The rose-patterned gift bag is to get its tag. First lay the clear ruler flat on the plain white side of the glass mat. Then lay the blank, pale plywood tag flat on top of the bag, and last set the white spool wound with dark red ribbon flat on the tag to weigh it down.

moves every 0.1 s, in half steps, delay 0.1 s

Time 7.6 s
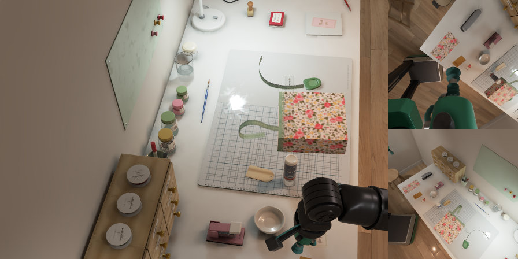C549 R527760388483598500430488570040e559721388

hold
R502506515500502506500
R504514537500504515500
R509520557502504523500
R509522567504504532500
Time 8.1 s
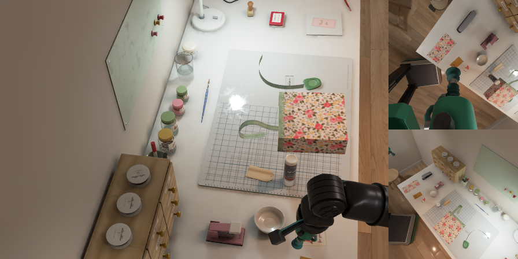C549 R528762393475597500432483572040e562723391

R510524569504506537500
R510526575506506539500
R511530586508506529500
R513534597510506517500
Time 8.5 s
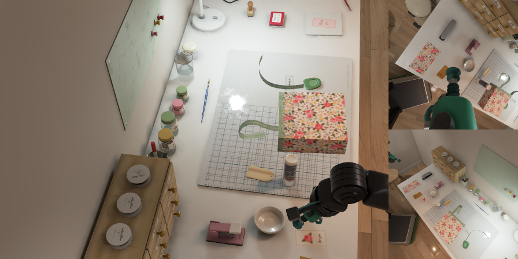C549 R530767409451587505442463573040e575732402

R513536603509506507500
R512538605510504501500
R513538603511504499500
R513538603511504497500
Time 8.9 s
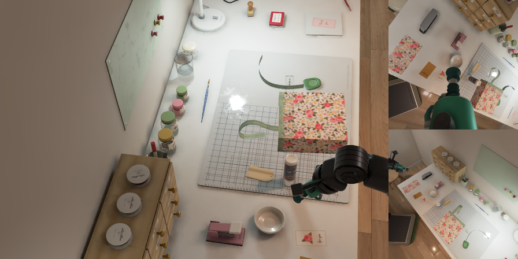C549 R533775431448584513447455572040e581741417

R513536603511502497500
R512538605511502497500
R513536603509502496500
R514536606510500494500
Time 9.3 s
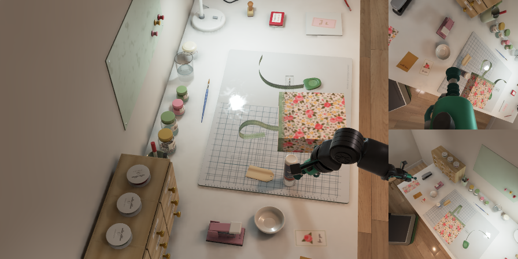C549 R536784454450584521447451569040e583747432

R515536604512500495500
R513538603512500495500
R512538605512498495500
R513538603512498495500
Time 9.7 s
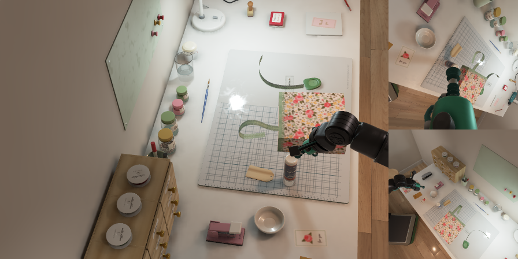C549 R539792477453584527444448565040e583754449

R513536601512498495500
R514538606512498495500
R514538606510498494500
R512540605510498494500
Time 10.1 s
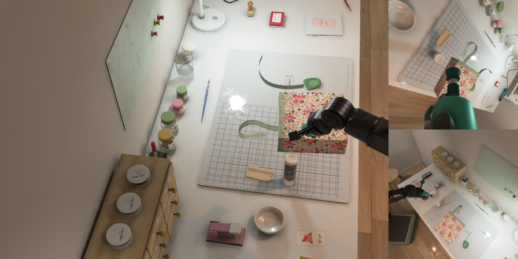C549 R543800500455583533441445559040e584761466

R513538603510496492500
R513540601510496492500
R512540601510498494500
R513542603510498494500
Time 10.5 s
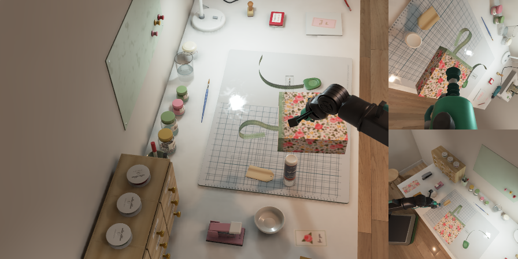C549 R546809522459583538437444554040e584768485

R513542601508498494500
R513544601508498494500
R513546603508498494500
R513548601508498494500
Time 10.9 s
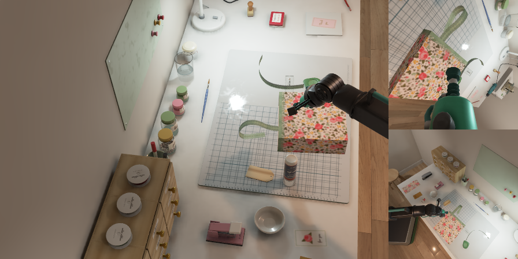C549 R549818544462582542433444549040e584777503

R513550597507500496500
R512554592505500495500
R510554577504500495500
R506548554
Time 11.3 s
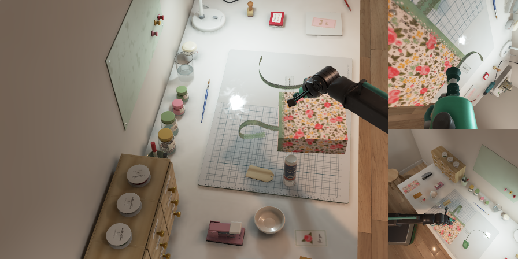C549 R552830565464582545431444546040e584787522

R503532526501500498500
R502512509
hold
hold
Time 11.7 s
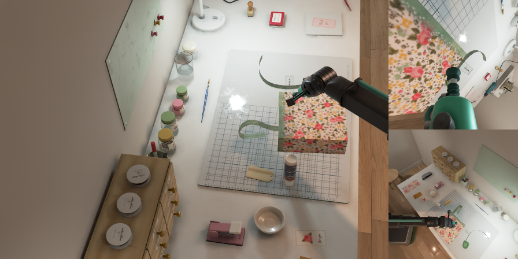C549 R552836571465582546430445546040e584793529

R498502499
R493508502493500494500
R490516506487498488500
R487522509480498484500
R485526508474500480500
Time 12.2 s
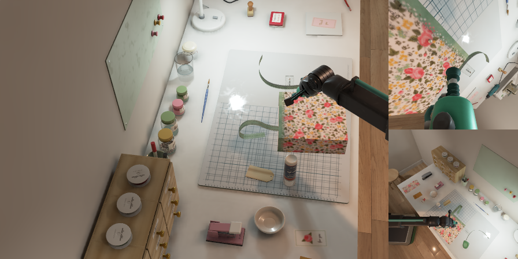C549 R551837571469585541428450548040e581793531

R488526507471500477500
R490524506471500477500
R493524504471500477500
R495526503471500477500
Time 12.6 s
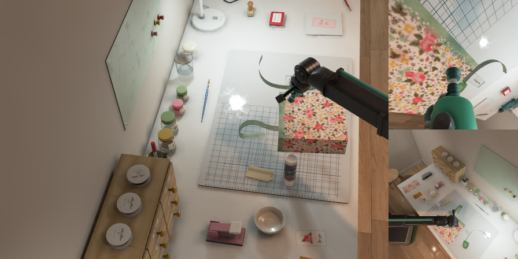C549 R549843573483596522422473556040e572794542

R495528503473500478500
R498530501476500481500
R499528502484500489500
R500522500493500496500
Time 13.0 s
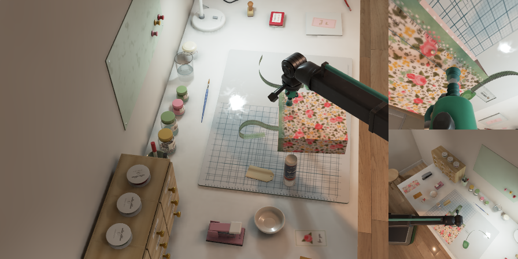C549 R548849573498600503419497559040e564798552

R501512498
hold
R500502500500500500460
hold
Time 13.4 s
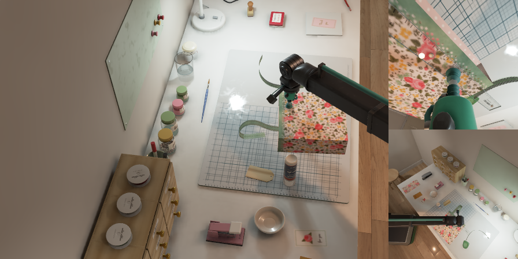C549 R548852573500600500419500559040e563800554

hold
hold
hold
hold
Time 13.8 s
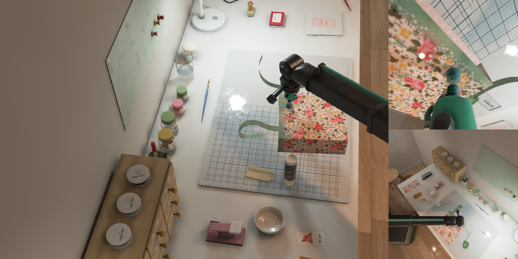C549 R548852573500600500419500559000e563801554

hold
hold
R499480502
R499460502
R500450500
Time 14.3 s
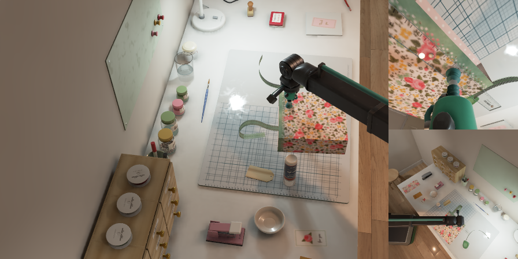C549 R548851573500600500419500559000e563799554

R500458500
R500476500
hold
hold
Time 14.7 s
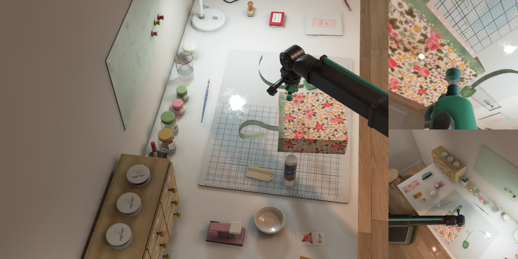C549 R548842573500600500419500559000e563792554

R500500500
R499498502
R498490508500508500500
R498482516500520500500
R496484528500528500500
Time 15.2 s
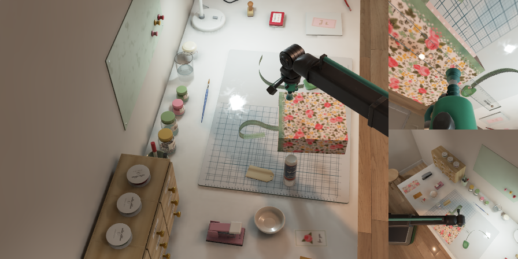C549 R547841574500600500421500561000e563791554

R494492536500534500500
R492498537500538500500
R493500533500538500500
R494502529500538500500
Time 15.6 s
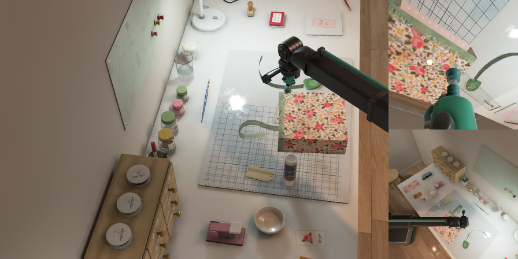C549 R546839581500600500438500578000e561789561

R496502530500538500500
R496504530501538498500
R494504528502538499500
R495506526502538501500
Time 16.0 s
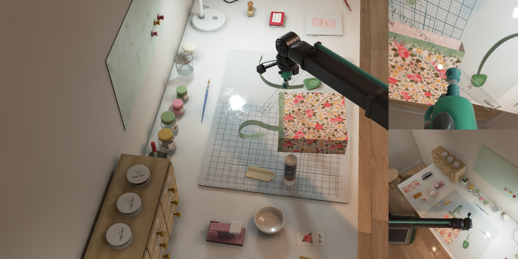C549 R545840587500600500463500593000e560790567

R495508526500538500500
R495510526500538500500
R495512526500538500500
R496514524500538500500
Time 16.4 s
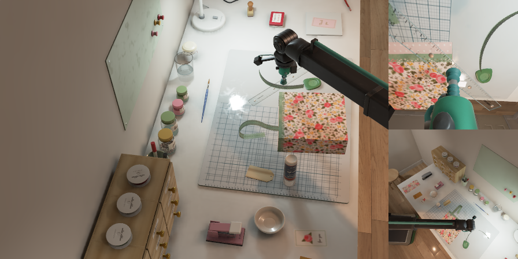C549 R544841593500600500491500600000e558791573

R496516522500538500500
R497520520500536500500
R497522520500536500500
R497524520500538500500
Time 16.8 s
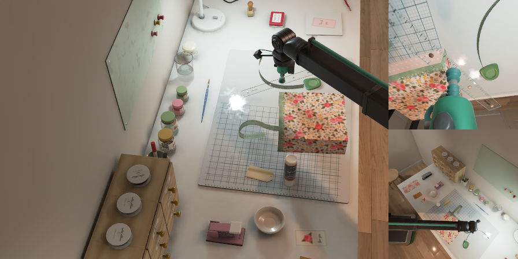C549 R543845598500600500520500598000e557795578

R497528518500538500500
R498532516502536501500
R496536513502536501500
R496552513500532500500
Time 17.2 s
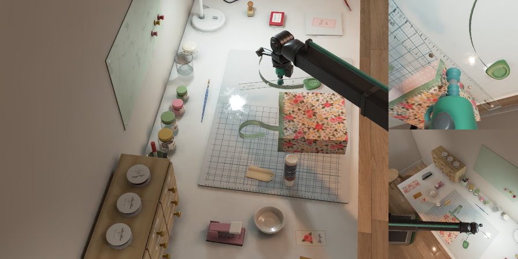C549 R543851602500600500547500588000e557800581

R499568512500524500500
R499570510500514500500
R501562504
R500544500
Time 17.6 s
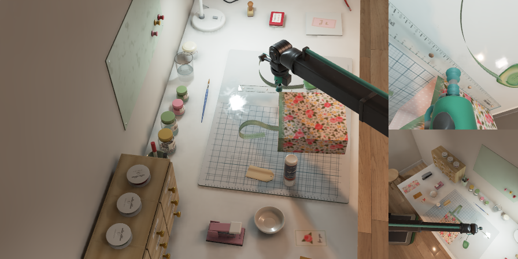C549 R542864604500600500562500578000e556812584

R500524500
R500512500
hold
hold
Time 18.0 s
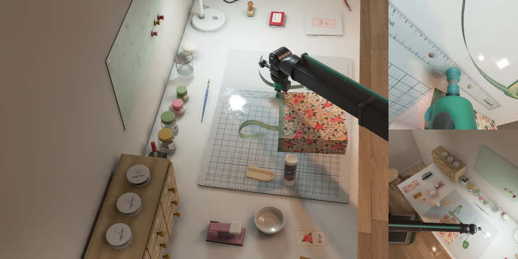C549 R542871605500600500562500578000e556818584

R500502500500500500530
hold
hold
hold
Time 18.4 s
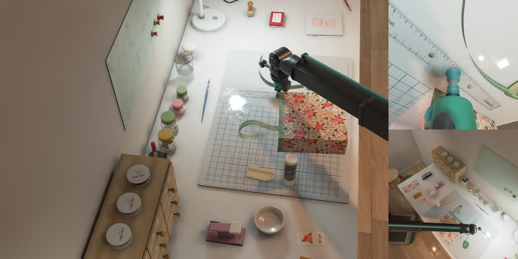C549 R542871605500600500562500578040e556818584

hold
hold
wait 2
R500476500503500503500
R500450500510500507500
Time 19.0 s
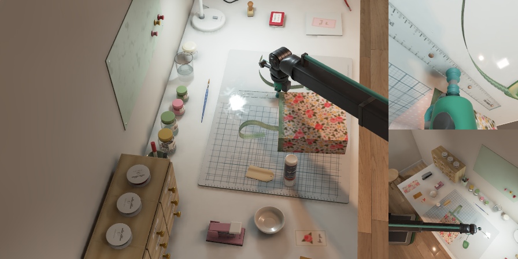C549 R542871605500600500562500578040e556818584

R501434496519500514500
R498430493526500520500
R496434491530500521500
R497442489531498521500
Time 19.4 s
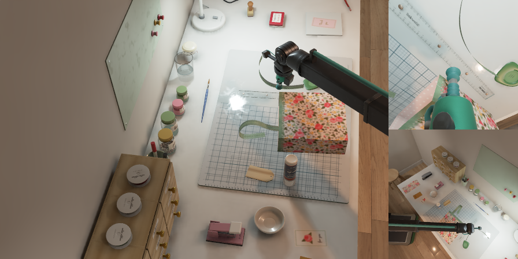C549 R542856604489598516563495578040e561807577

R496442484531498521500
R496442478531498523500
R493444467529498523500
R490444454528496520500
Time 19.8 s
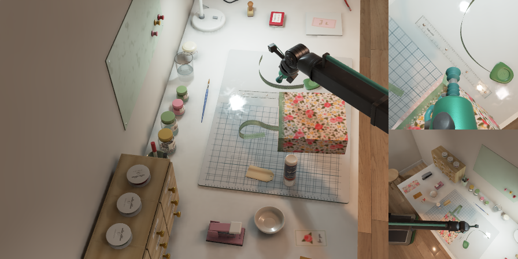C549 R541844600473589538563487576040e567799563

R483452433521494514500
R480462414510492507500
R478480400503490503500
R476498398500490500500
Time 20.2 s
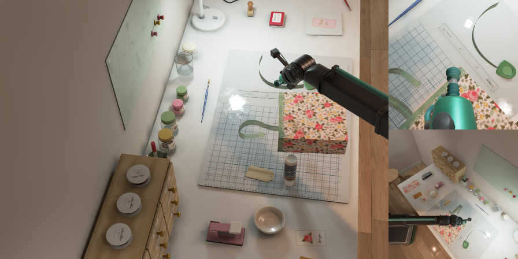C549 R537834584464581547561482578040e570793544

R475508394498490499500
R475510396498490499500
R476510398498488499500
R477510396498488499500
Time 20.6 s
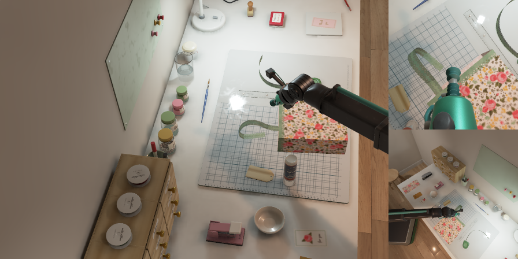C549 R532836561461581543555483582040e568794524

R477510396498488499500
R477510396498488499500
R476512398497488497500
R477514402494488492500
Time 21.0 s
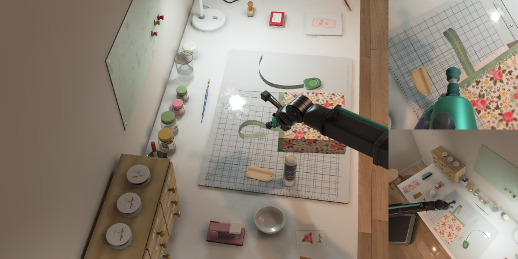C549 R526838538457582539547483587040e565795505

R480518416488490484500
R484520429480492476500
R487526442477492471500
R489532451478492473500
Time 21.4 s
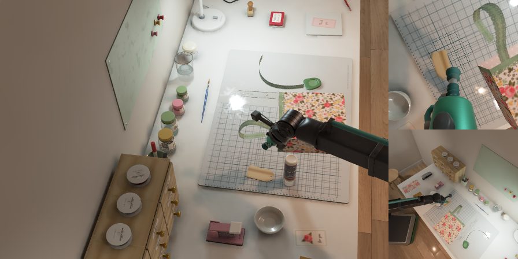C549 R522842521467591526538487591040e559795493

R491538464483496479500
R496538478488498484500
R498524491492498490500
hold
